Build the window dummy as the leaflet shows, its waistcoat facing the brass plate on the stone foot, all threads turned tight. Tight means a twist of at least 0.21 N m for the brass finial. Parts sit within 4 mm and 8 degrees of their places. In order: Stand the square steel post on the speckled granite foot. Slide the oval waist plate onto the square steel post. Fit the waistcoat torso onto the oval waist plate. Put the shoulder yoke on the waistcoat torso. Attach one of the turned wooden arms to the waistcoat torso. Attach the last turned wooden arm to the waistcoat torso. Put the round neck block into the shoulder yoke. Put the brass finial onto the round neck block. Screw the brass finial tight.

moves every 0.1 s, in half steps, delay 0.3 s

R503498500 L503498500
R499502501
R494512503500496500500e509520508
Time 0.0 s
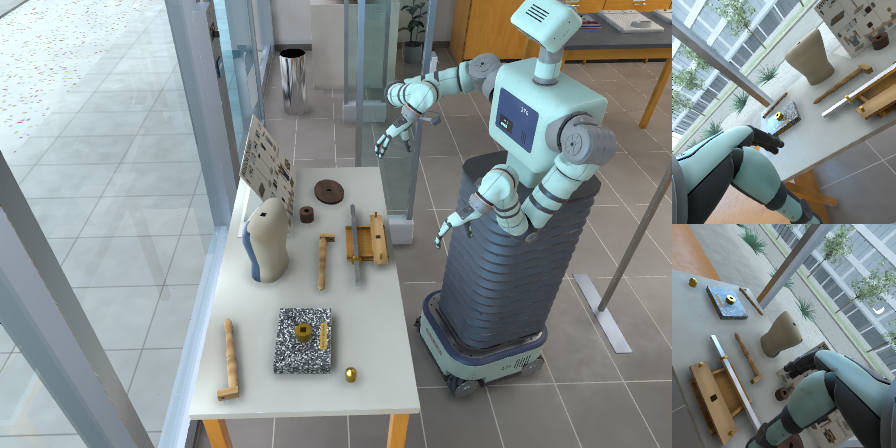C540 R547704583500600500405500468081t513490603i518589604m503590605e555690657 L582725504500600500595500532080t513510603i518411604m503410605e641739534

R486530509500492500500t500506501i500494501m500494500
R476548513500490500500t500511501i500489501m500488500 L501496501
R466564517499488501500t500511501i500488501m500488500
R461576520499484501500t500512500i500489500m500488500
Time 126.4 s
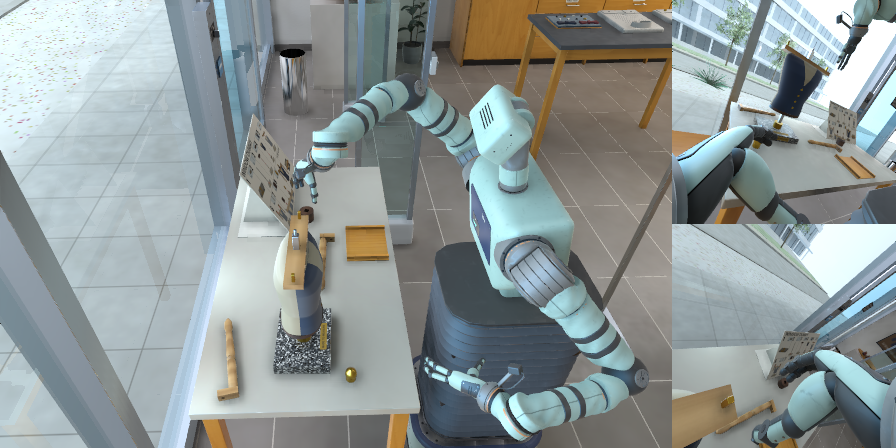C540 R484683503499600497450502587066t513500605i520579606m506579606e547633539 L572749425500534594600499501080t512525595i518397595m503396596e663741410

R508526547501536499500
R508526544501536499500
R509528542500536500500
R509530545500536500500
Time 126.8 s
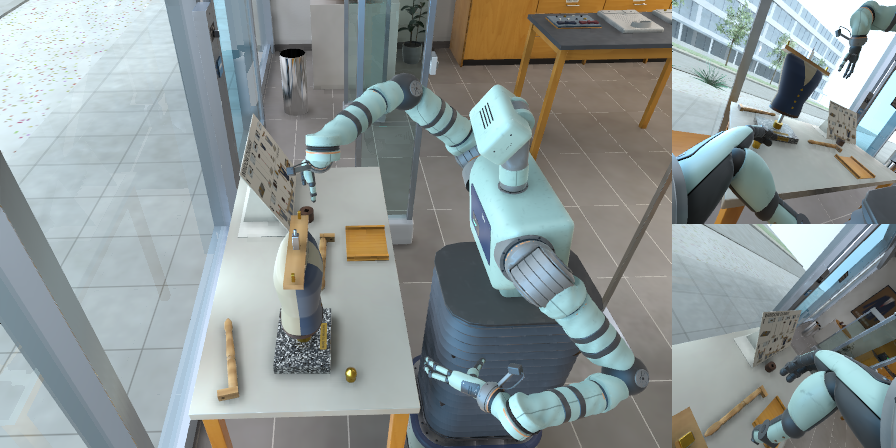C540 R485689512499600498476502597066t513500605i520579606m506579606e545634542 L572749425500534594600499501080t512525595i518397595m503396596e663741410

R508534547500536497500
R508536544500536497500
R508538544500536500500
R508540544500536500500
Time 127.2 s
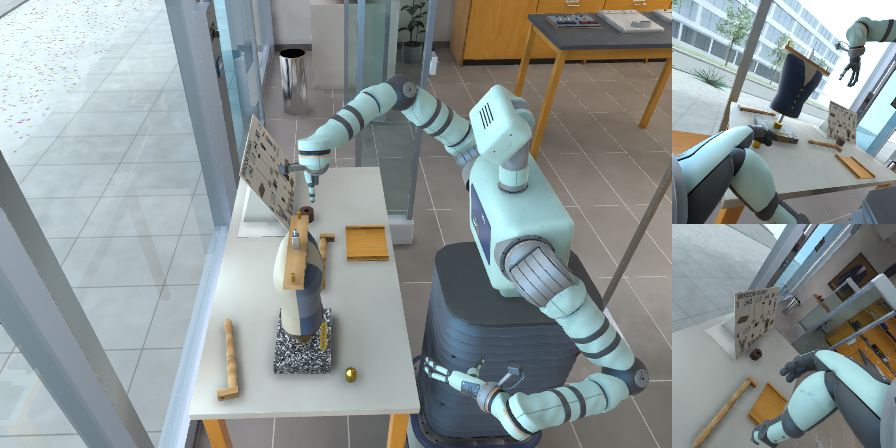C540 R487696522499600498504502600066t513500605i520579606m506579606e543637546 L572749425500534594600499501080t512525595i518397595m503396596e663741410

R509542545500536500500
R509544545500536500500
R509546545500536500500
R508548544501536499500
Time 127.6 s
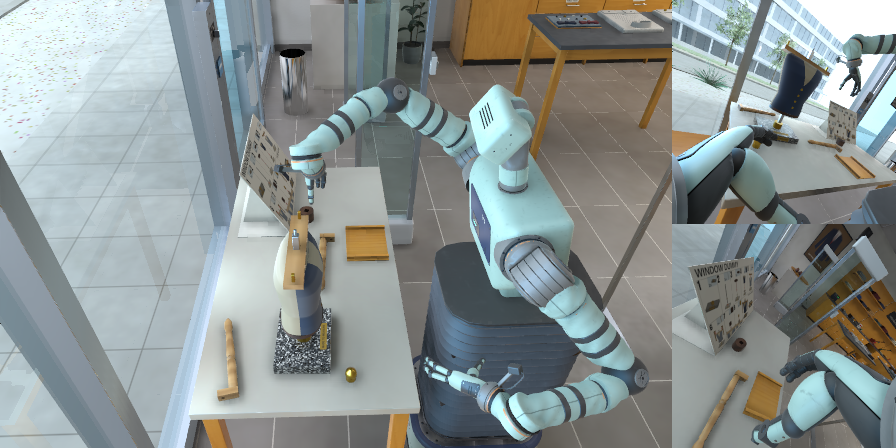C540 R488705531499600499531502595066t513500605i520579606m506579606e539641551 L572749425500534594600499501080t512525595i518397595m503396596e663741410

R508550544501536499500
R508552544500536500500
R509554545500538500500
R509556545500536500500
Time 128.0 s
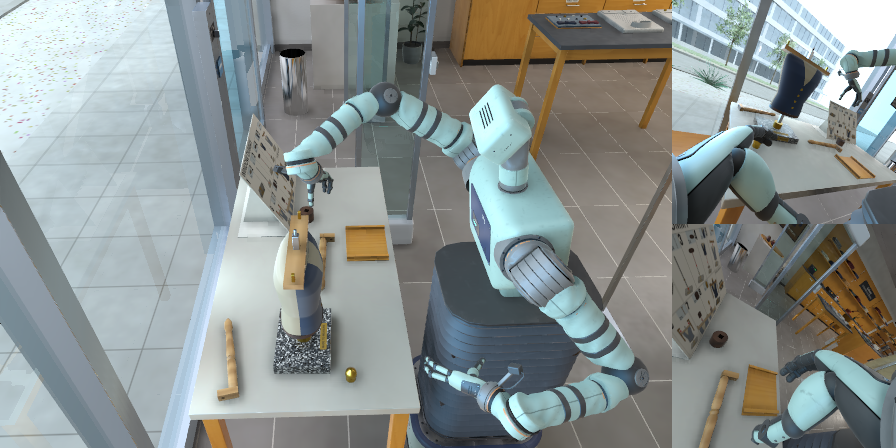C540 R490716540499600500556501583066t513500605i520579606m506579606e535647558 L572749425500534594600499501080t512525595i518397595m503396596e663741410

R508558544500536500500
R508560544500536500500
R508562544500536500500
R508564544500536500500
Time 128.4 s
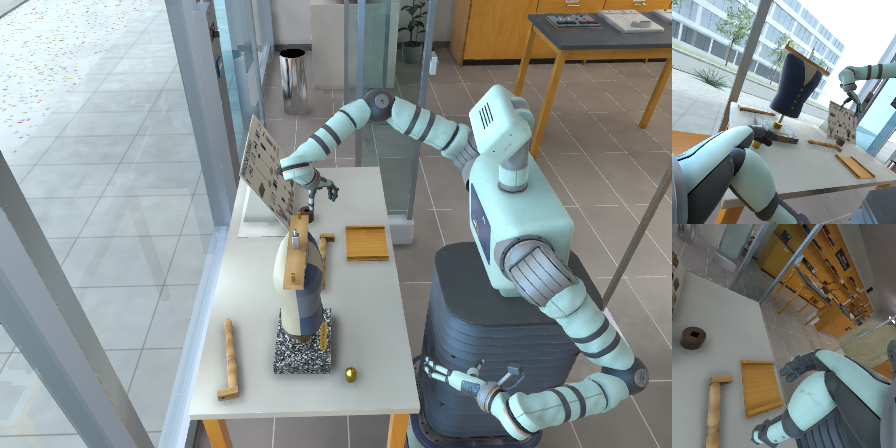C540 R491729550499600500577501564066t513500605i520579606m506579606e532656566 L572749425500534594600499501080t512525595i518397595m503396596e663741410

R508566544500536500500
R508568544500536500500
R508570544500536500500
R509572542500536500500
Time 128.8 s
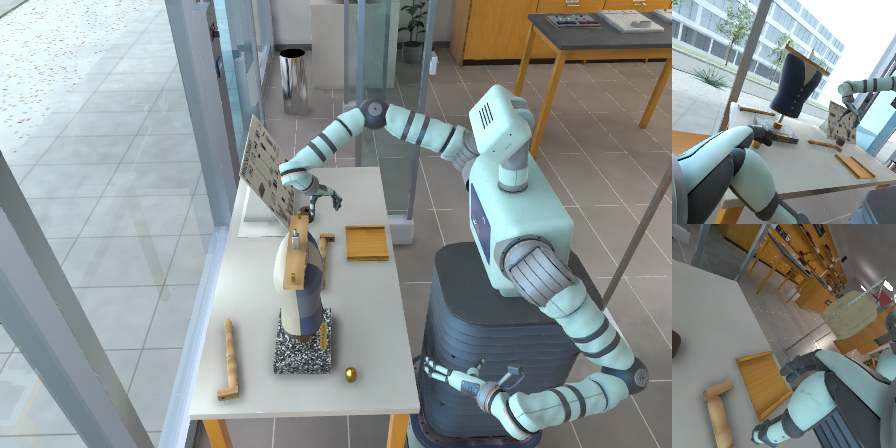C540 R492743559500600500592500540066t513500605i520579606m506579606e530666574 L572749425500534594600499501080t512525595i518397595m503396596e663741410

R509566540499532501500
R506556534499528501500
R506538523500520500500
R504520513501510501500
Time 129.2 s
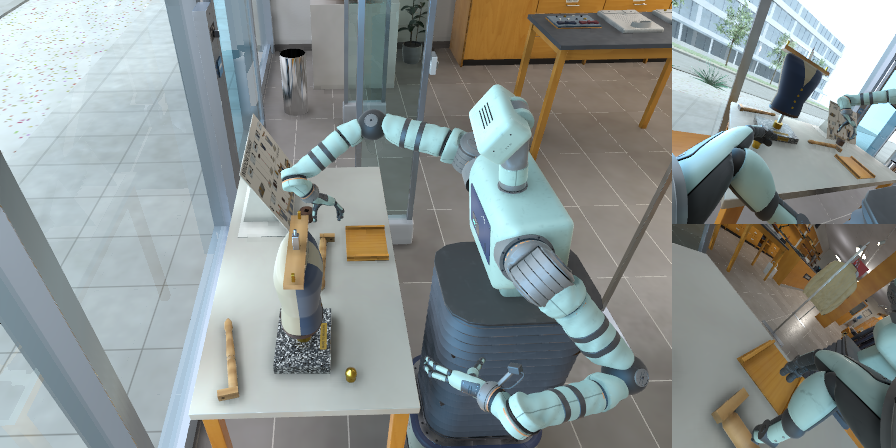C540 R494760569501600500599499514066t513500605i520579606m506579606e530678581 L572749425500534594600499501080t512525595i518397595m503396596e663741410

R503508506501504501500
R503502503500502500500
hold
hold
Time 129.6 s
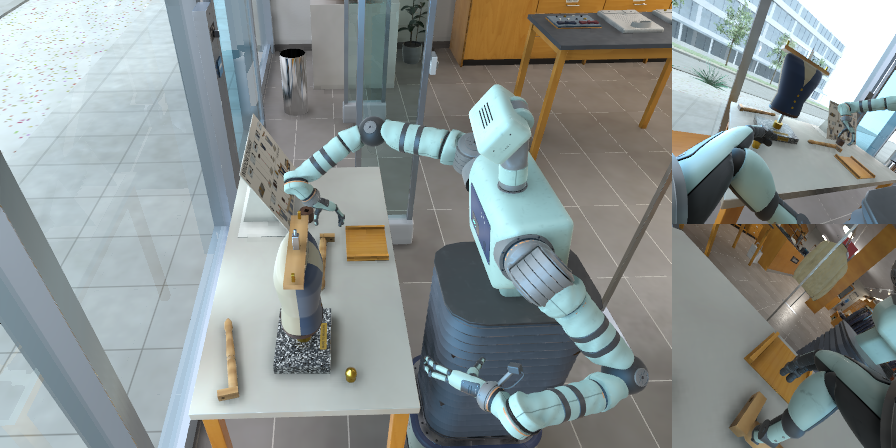C540 R494767573500600500600500501066t513500605i520579606m506579606e530686584 L572749425500534594600499501080t512525595i518397595m503396596e663741410

hold
R501496499
R500496497
R500496497
hold
R501496499
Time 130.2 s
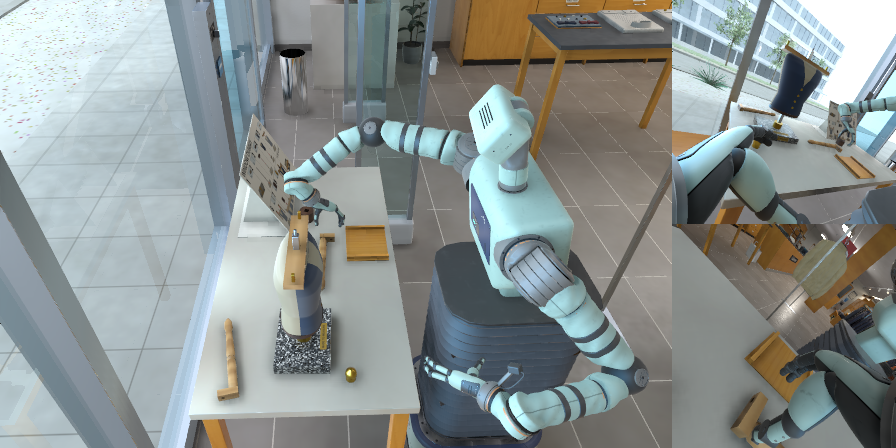C540 R494768573500600500600500500066t513500605i520579606m506579606e530687584 L572749425500534594600499500080t512525595i518397595m503396596e663741410

hold
hold
Rm500499499
Rt500498500i499503500m499493499
Rt500494500i496506500m498475489
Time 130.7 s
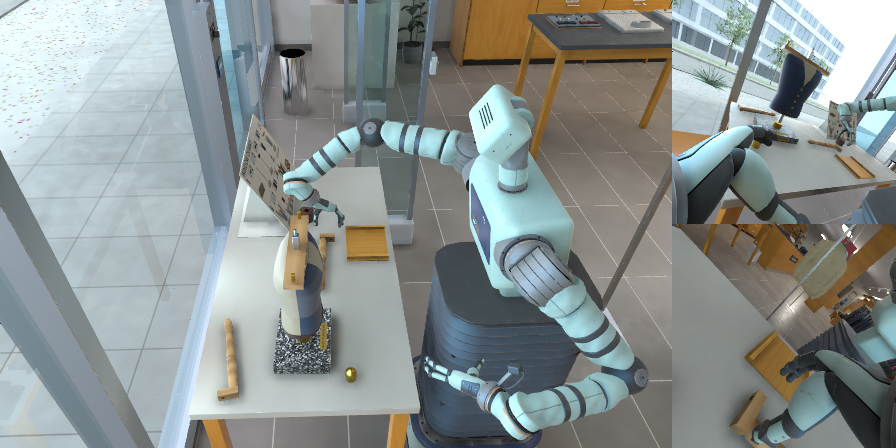C540 R494767573500600500600500501066t513500605i520579606m506579606e530687584 L572749425500534594600499501080t512525595i518397595m503396596e663741410

Rt500491499i494509499m499461471
Rt500491499i494507498m500467463
Rm501481470
hold
Rm501498494
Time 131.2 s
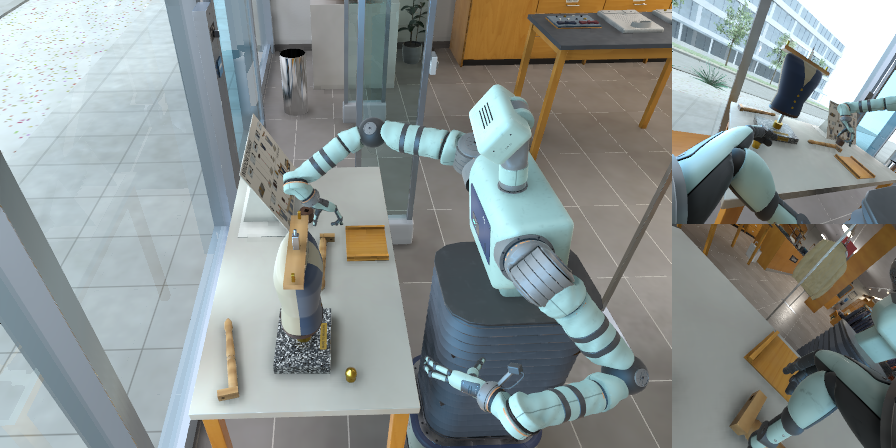C540 R494767573500600500600500501061t513493604i516586605m504547588e530687584 L572749425500534594600499501080t512525595i518397595m503396596e663741410

Rm500500496
R503500500
R503506500m500500498
R503516500t500509501i500496501
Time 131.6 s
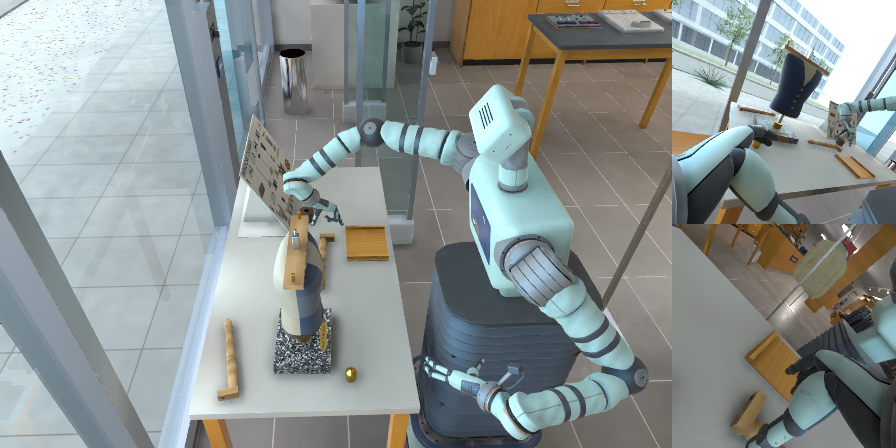C540 R494767573500600500600500501059t513490603i513587604m505536565e530687584 L572749425500534594600499501080t512525595i518397595m503396596e663741410

R501526501t500510501i500495501
R501536501t500509501i500495500
R503542500499500501500i500498499
R503540500i500501499
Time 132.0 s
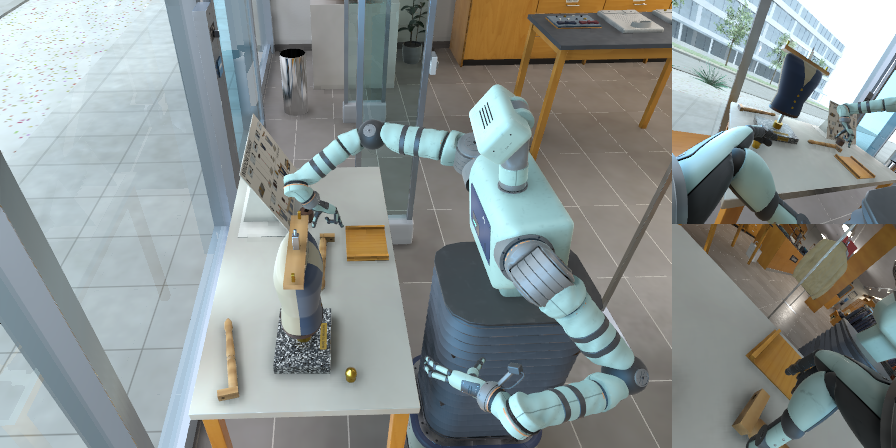C540 R494770573500600500600500501055t513493604i513585605m505536563e530688583 L572749425500534594600499501080t512525595i518397595m503396596e663741410

R501532499i500502498
R501522501501500501500
R501512501
R501504501t500502500i500502499
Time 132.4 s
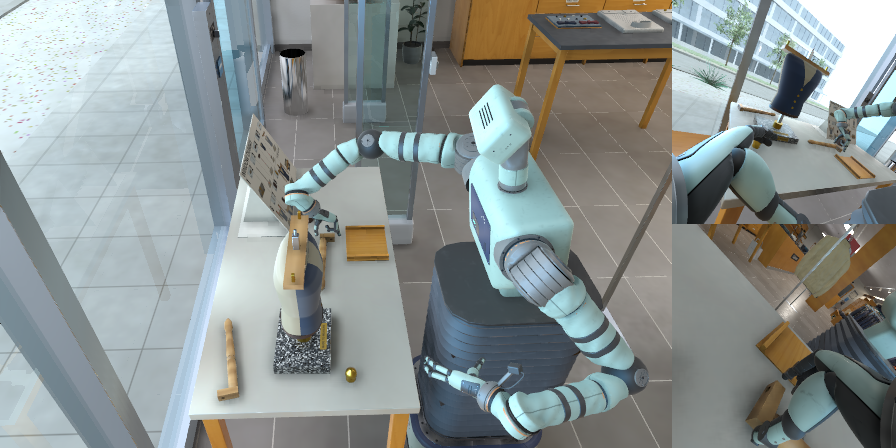C540 R494780573500600499600500500045t513500604i513578607m505536563e529695581 L572749425500534594600499501080t512525595i518397595m503396596e663741410

R503500500t500501500i500499500
hold
Rt500499500
Rt500505500i500495500
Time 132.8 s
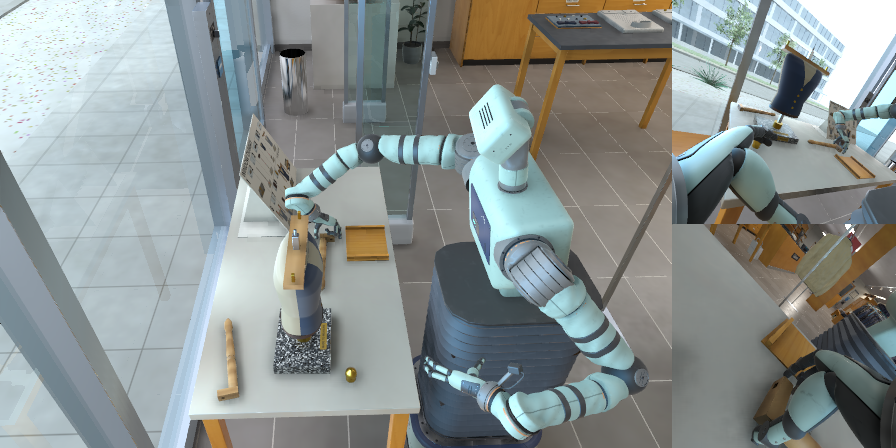C540 R494783573500600500600500500046t513500604i513580605m505536563e529698580 L572749425500534594600499501080t512525595i518397595m503396596e663741410

Ri500494500
hold
Rt500505500i500494500
Rt500504500i500494500
Rt500504500
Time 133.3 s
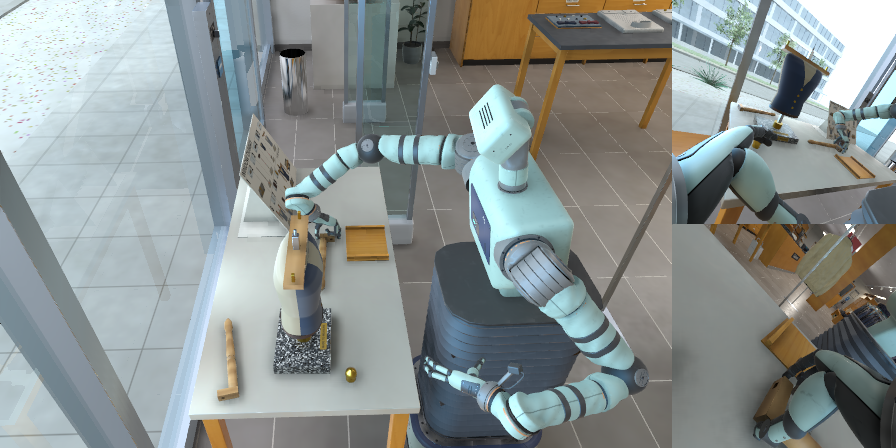C540 R494783573500600500600500500039t513504604i513574605m505536563e529698580 L572749425500534594600499501080t512525595i518397595m503396596e663741410

Rt500504500i499495500
Rt500502500i500497500
Rt500506500i500493500m500500498
Rt501510499i501489499m500500497
hold
Rt501512499i501488499m500500497
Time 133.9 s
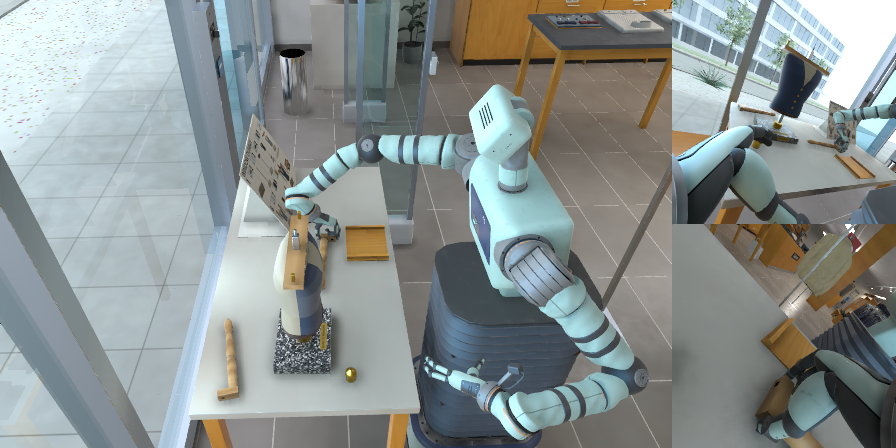C540 R494783573500600500600500500033t513508604i513569605m505536563e529698580 L572749425500534594600499501080t512525595i518397595m503396596e663741410

R500496500m500500497
R500490500
R503482500m500500497
R504474501
R503462500
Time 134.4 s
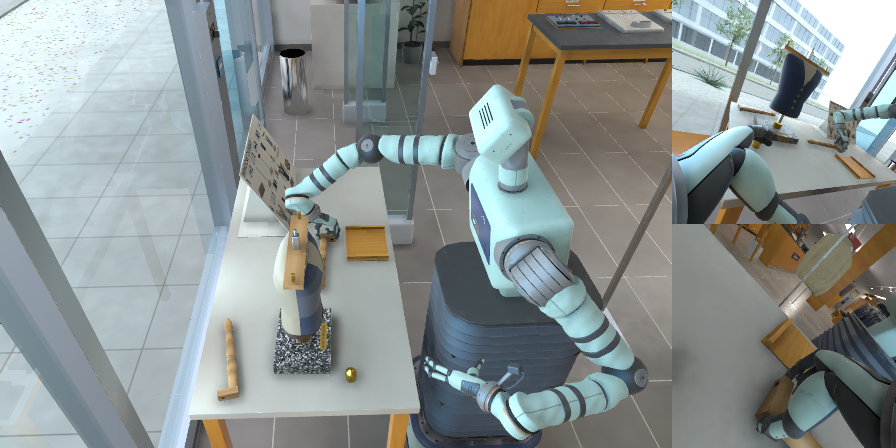C540 R494783573500600500600500500031t513508604i513568605m505537559e529699580 L572749425500534594600499501080t512525595i518397595m503396596e663741410

R503448500m500500498
R503436500
R503424500
R503418500t500512499m500501498
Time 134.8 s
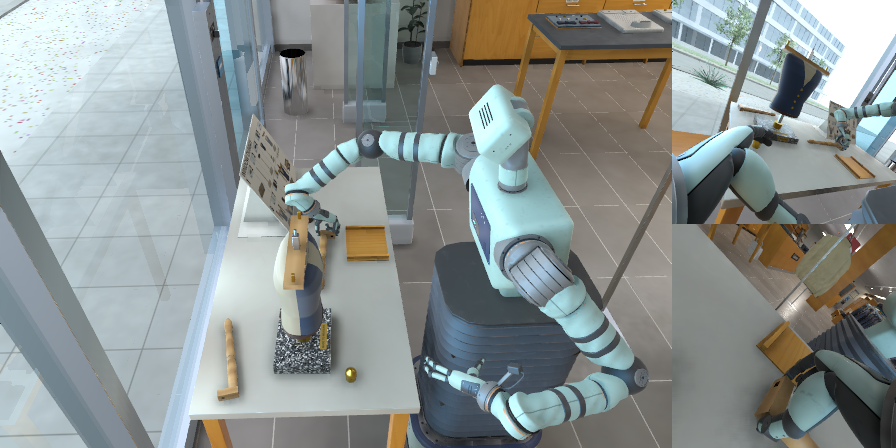C540 R494778573500600500600500501031t513508604i513568605m505537556e529694582 L572749425500534594600499500080t512525595i518397595m503396596e663741410

R503414500
R501412501
R503412500
R503412500
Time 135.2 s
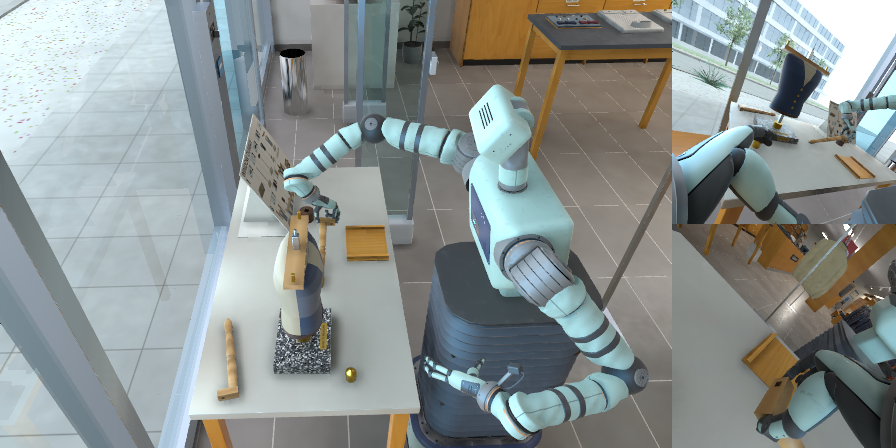C540 R494762573499600500600501501032t513508604i513568605m505537554e531682586 L572749425500534594600499500080t512525595i518397595m503396596e663741410

R503412500
R503414500
R503414500
R501416501
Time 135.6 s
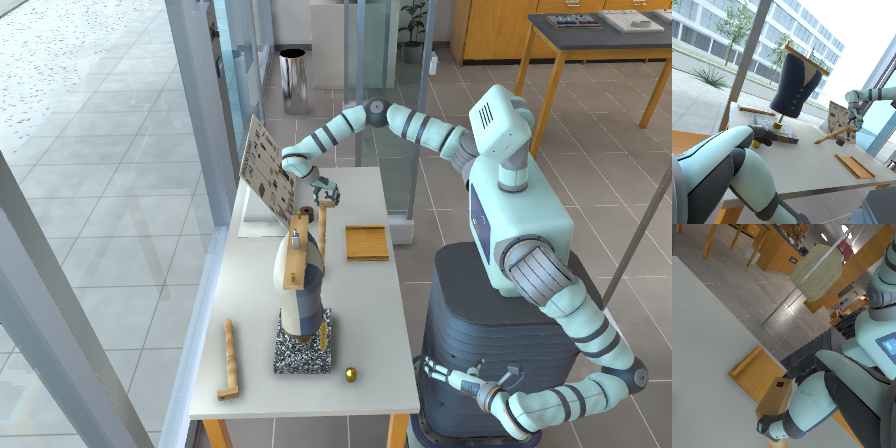C540 R494743573499600500600501501032t512508604i513568605m505538553e534670588 L572749425500534594600499500080t512525595i518397595m503396596e663741410

R503426500
R501440499
R503458500
R503474500
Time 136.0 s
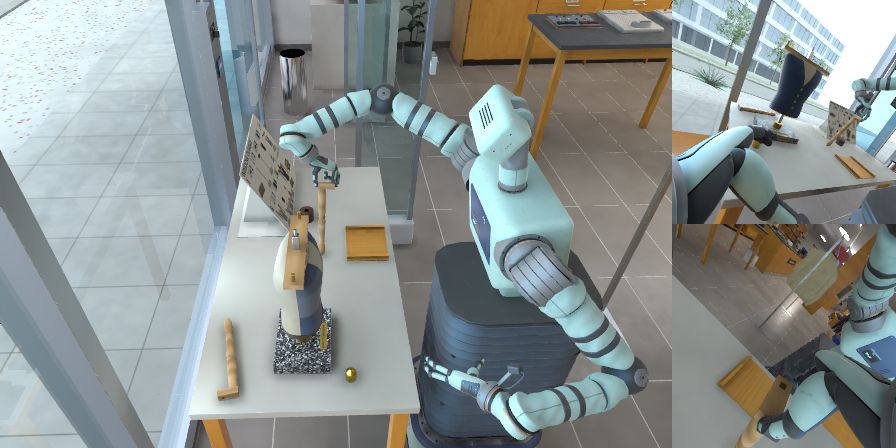C540 R494723573499600500600501501032t512508604i513568605m505538553e538658587 L572749425500534594600499500080t512525595i518397595m503396596e663741410

R501488501
hold
hold
hold
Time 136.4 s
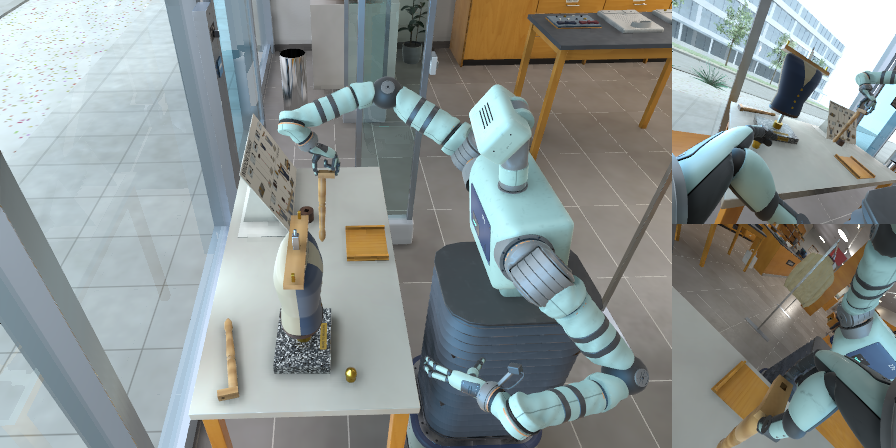C540 R494715573500600500600500500032t512508604i513568605m505538553e539655585 L572749425500534594600499500080t512525595i518397595m503396596e663741410

hold
hold
hold
R504498501
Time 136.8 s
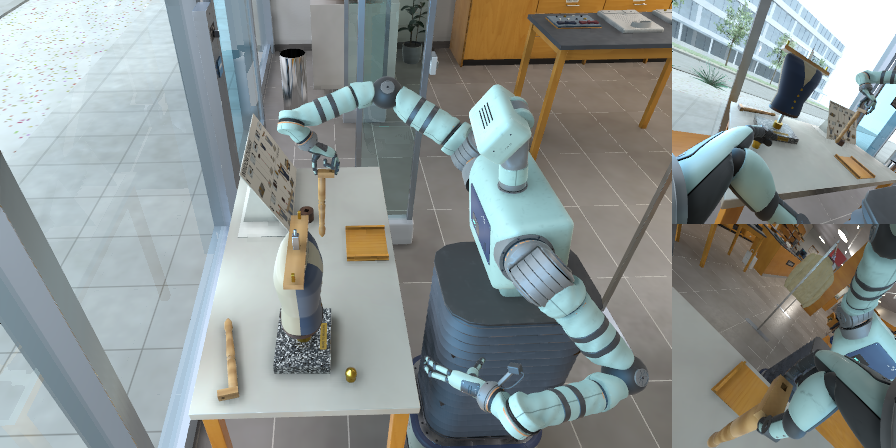C540 R494715573500600500600500501032t512508604i513568605m505538553e539655585 L572749425500534594600499500080t512525595i518397595m503396596e663741410

hold
hold
R501492493500504500500
R500488483500510500500t502518498i501483497
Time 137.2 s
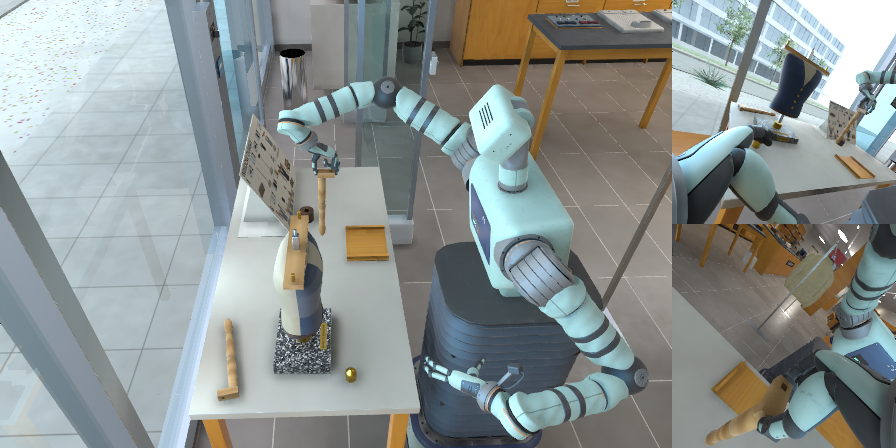C540 R494715573500600500600500501032t512508604i513568605m505538553e539655585 L572749425500534594600499501080t512525595i518397595m503396596e663741410

R497484469500518500500t502519498i502482497
R494478455500526500500t502520498i502481497
R492472445500532497500
R491470441500536497500
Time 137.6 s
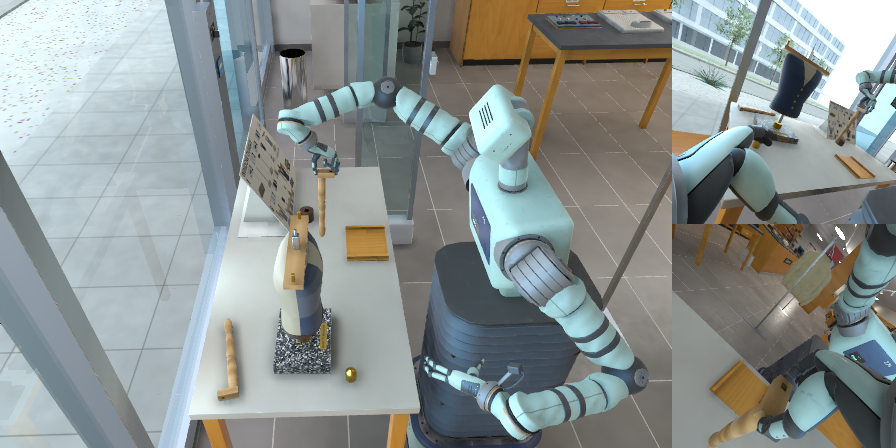C540 R494714571500600500600500497032t512508604i513568605m505538553e539655585 L572749425500534594600499501080t512525595i518397595m503396596e663741410

R491470438501536499500
R491470438500536500500
R491470438499538499500
R491470438499538499500
